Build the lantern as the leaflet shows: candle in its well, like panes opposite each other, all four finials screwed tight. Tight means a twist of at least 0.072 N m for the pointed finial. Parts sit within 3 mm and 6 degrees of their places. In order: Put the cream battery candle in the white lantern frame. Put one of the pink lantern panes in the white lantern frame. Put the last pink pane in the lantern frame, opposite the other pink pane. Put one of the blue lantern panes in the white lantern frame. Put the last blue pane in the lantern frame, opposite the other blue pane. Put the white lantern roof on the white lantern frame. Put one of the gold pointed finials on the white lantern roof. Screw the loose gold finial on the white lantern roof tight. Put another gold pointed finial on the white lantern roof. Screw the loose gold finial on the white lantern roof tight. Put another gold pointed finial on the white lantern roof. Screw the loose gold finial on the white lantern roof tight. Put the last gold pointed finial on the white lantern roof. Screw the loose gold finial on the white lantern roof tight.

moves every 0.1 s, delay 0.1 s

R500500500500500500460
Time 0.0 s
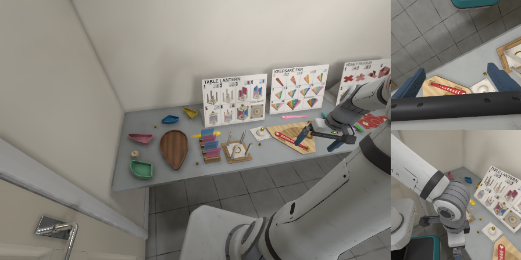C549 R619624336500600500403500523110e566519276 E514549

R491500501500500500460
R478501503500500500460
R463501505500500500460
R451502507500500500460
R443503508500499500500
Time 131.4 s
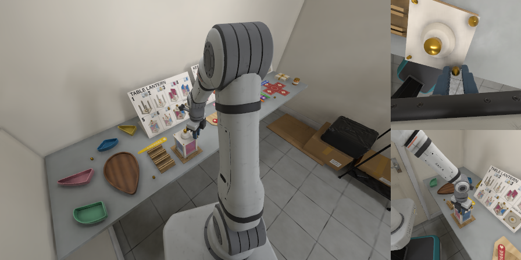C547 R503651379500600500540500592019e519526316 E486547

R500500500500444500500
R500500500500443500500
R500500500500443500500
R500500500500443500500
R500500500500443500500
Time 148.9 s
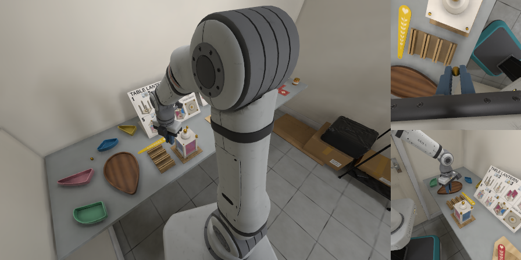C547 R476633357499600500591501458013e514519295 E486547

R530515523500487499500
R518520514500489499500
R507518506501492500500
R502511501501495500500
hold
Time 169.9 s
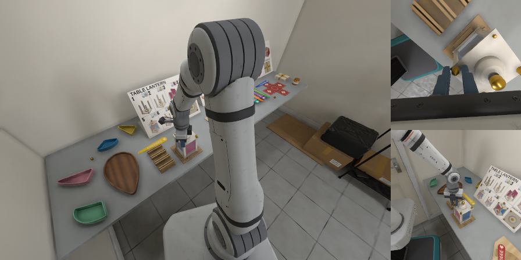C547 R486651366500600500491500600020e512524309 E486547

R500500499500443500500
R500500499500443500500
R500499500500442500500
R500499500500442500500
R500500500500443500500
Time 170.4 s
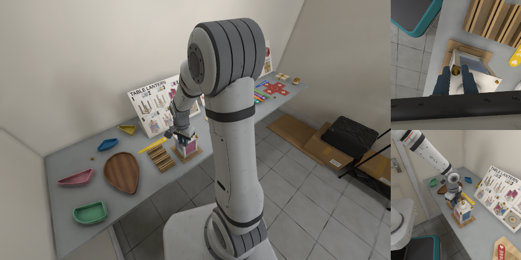C547 R486651366500600501407500538020e512524309 E486547

R501500500500443500500
R501500500500443500500
R500500500500442500500
R500500500500442500500
R500500500500443499500
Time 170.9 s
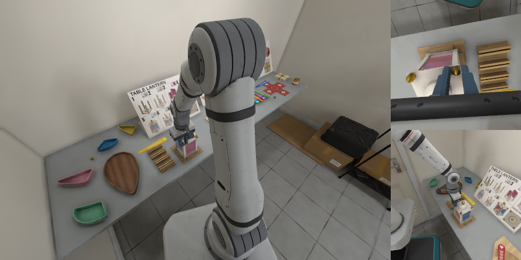C547 R487651366499600500424500435020e513524309 E486547

R500500500500443499500
R500500500500442500500
R500499500500442500500
R500499500500443500500
R500500500500443500500
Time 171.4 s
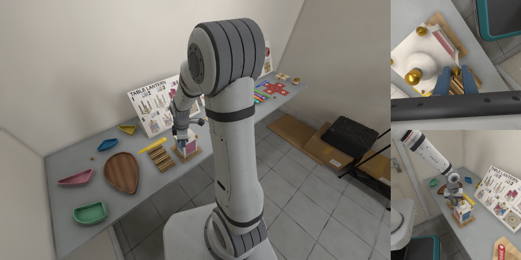C547 R487651366500600500522500402020e512524309 E486547

R500500500500443500500
R500500500500442500500
R500500500500442500500
R500500500500443500500
R500500500500452501500
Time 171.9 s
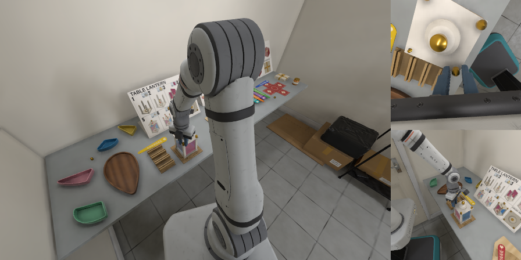C547 R487651366500600500597500475020e512524310 E486547

R500500499500474501500
R500499500500492500500
R500499500
hold
hold
hold
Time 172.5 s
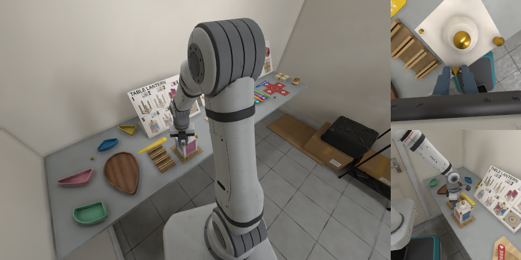C547 R487651366500600500600500509020e512524309 E486547

R500501500
hold
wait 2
R500500499500500500480
hold
R500499500
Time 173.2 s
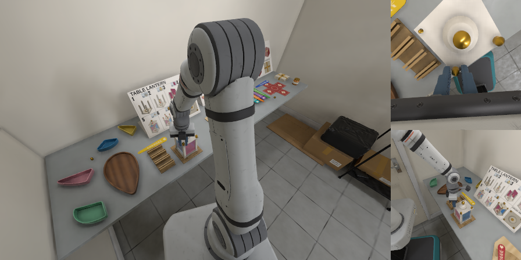C547 R487652366500600500600500508014e512524310 E486547

hold
R500499500500509500500
R500499500500532500500
R500499500500550500500
R500499500500556500500
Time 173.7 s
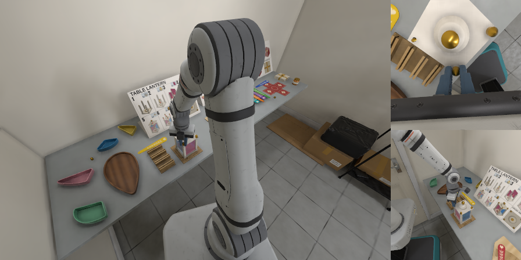C547 R487652366500600500597500477013e512524310 E486547

R500499500500557500500
R500499500500558500500
R500499500500558500500
R501499500500557500500
R501499500500557500500
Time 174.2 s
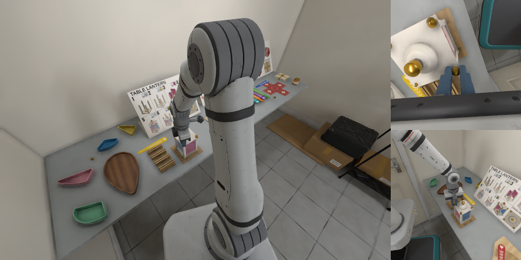C547 R486652366500600500525500403013e512524310 E486547

R500499500500558500500
R500499500500558500500
R500499500500557500500
R500499500500557500500
R500499500500558500500
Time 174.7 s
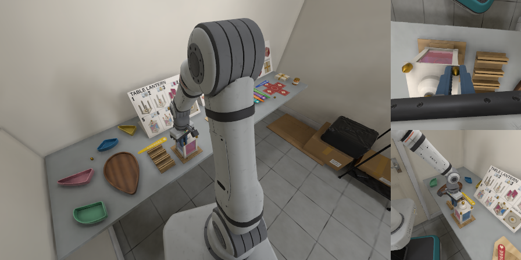C547 R487652366500600500426500433013e512524310 E486547

R500499500500558500500
R500499500500557500500
R500499500500557500500
R500499500500557500500
R500499500500558500500
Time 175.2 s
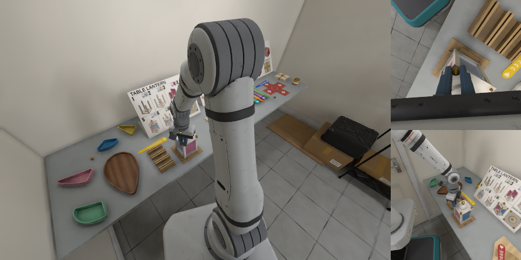C547 R487652366500600500406500535013e512524310 E486547

R500499500500558500500
R500499500500557500500
R500499500500557500500
R500499500500558500500
R500499500500558500500
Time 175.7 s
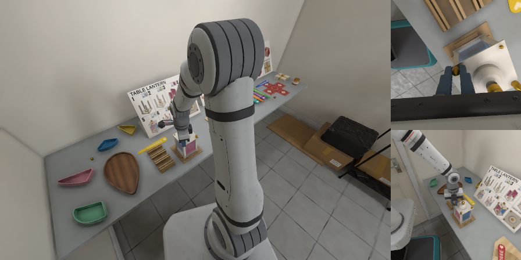C547 R487652366500600500488500599013e512524310 E486547

R500499500500548500500
R500499500500526500500
hold
hold
R500499500500500500514
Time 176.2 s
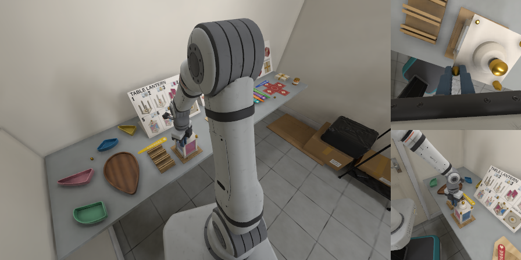C547 R487652366500600500543500590013e512524310 E486547

R500499500500500500507
hold
hold
hold
hold
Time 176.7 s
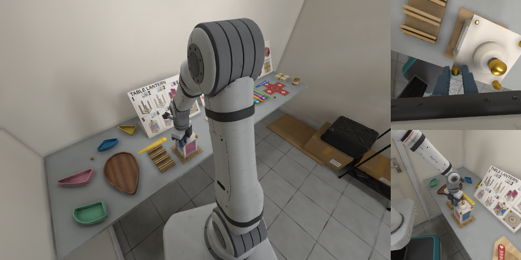C547 R486651366500600500543500590020e512524310 E486547

R500500500500498500500
R500500500500481500500
R500500500500458500500
R500500499500446500500
R500500499500444500500
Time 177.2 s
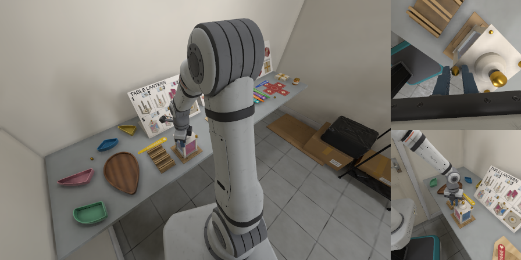C547 R486651366500600500502500600020e512524310 E486547

R500499500500444500500
R500499500500443500500
R500500500500443500500
R501500500500443500500
R501500500500443500500
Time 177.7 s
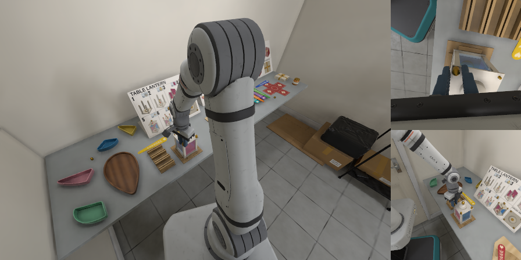C547 R486651366500600500413500550020e512524309 E486547

R500500500500444500500
R500500500500444500500
R500500500500443500500
R500500500500443500500
R500499500500443500500
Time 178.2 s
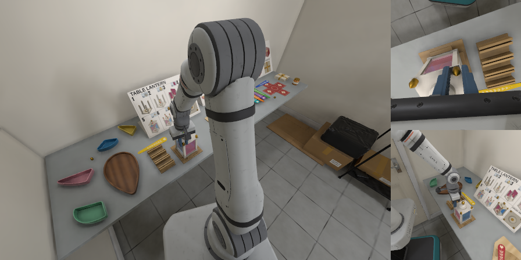C547 R487651366500600500415500447020e512524309 E486547

R500499500500443500500
R500500500500443500500
R500500500500444500500
R500500500500444500500
R500500500501443500500
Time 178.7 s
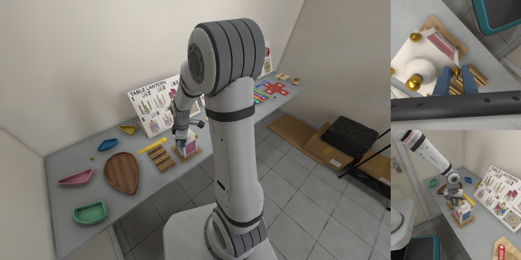C547 R487651366500600500506500400020e512524310 E486547

R500500500501443500500
R500500499500443500500
R500500500500443500500
R500500500500444500500
R500499500500445500500
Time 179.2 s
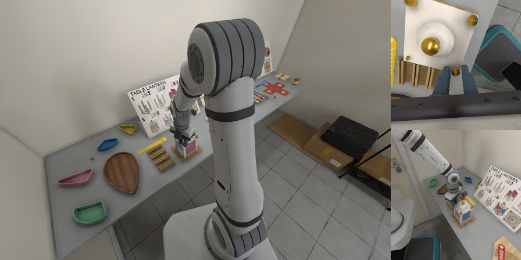C547 R487652366500600500591500458020e512524310 E486547

R500499500500462500500
hold
R500500500500498500500
hold
R500500500500500500480
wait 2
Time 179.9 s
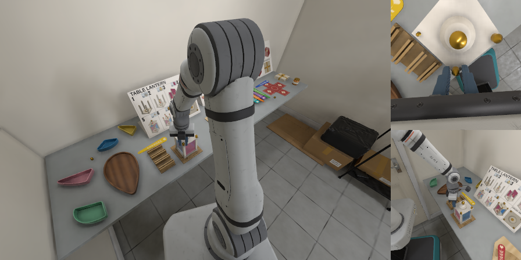C547 R487651366500600500600500502020e512524310 E486547

hold
hold
hold
R500500500500502500500
R500500500500519500500
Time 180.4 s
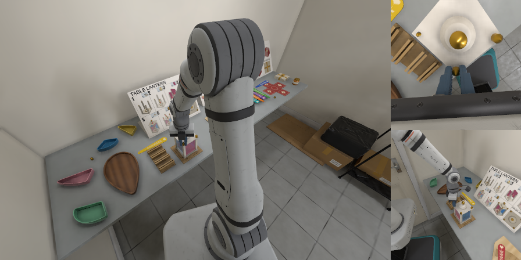C547 R487651366500600500600500501012e512524310 E486547

R500500500500542500500
R500500500500554500500
R500500500500556500500
R500500500500556500500
R500500500500556500500
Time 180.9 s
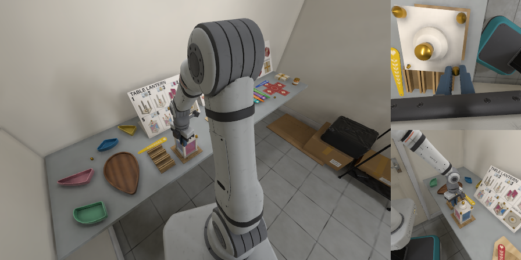C547 R487651366500600500567500426012e512524310 E486547

R500500500500556500500
R500500500500556500500
R500500500500557500500
R500500500500557500500
R500500500500556500500
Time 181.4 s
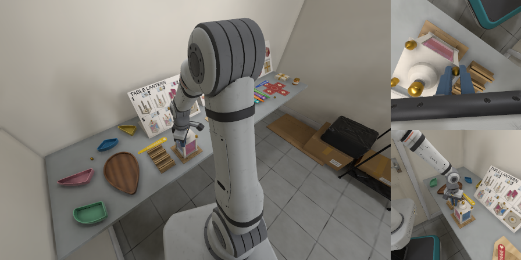C547 R487651366500600500467500405012e512524310 E486547

R500500500500556500500
R500500500500557500500
R500500500500557500500
R500499500499556500500
R500499500499556500500
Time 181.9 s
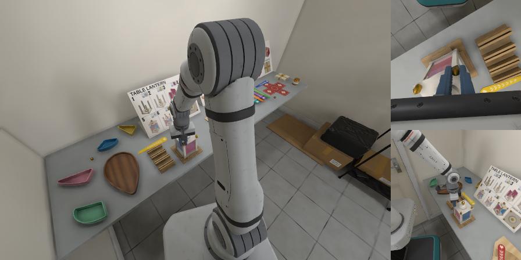C547 R487651366500600501401500483012e512524309 E486547

R500499500500557500500
R500500500500557500500
R500499500500556500500
R500499500500556500500
R500499500500556500500
